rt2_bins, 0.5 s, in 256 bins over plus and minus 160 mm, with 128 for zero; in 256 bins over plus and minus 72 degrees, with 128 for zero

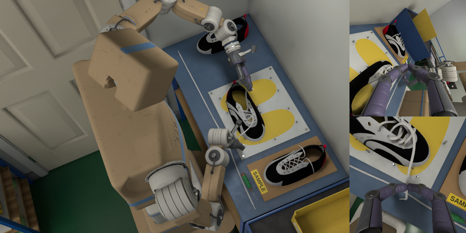R 319 -25 50, 35 17 -92, 42 -91 -1, 0, tips 0 -8 130, 0 5 132. L 432 97 211, -1 -93 -37, -50 -32 81, 0, tips 0 7 147, 0 -5 148. Base. Camera 51 -580 1660, 5 43 -90, 92 -37 -12

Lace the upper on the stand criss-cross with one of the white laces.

0 190 147 187 197 96 110 255 128 128 128 128 128 128 96 116 115 125 127 130 255 128 128 128 128 128 128 128 128 128
